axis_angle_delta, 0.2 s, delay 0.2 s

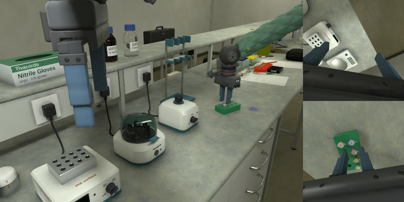R 354 -762 50, 0 1 -100, 45 -89 -1, 27. L 803 -98 351, 0 0 -100, 0 100 0, 110. Camera 737 199 465, -4 -92 -39, -100 5 -3

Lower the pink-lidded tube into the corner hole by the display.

right position: 0.0 0.0 -0.6; rotation: -0.99 0.14 -0.08 0.1
left position: 0.0 0.0 0.0
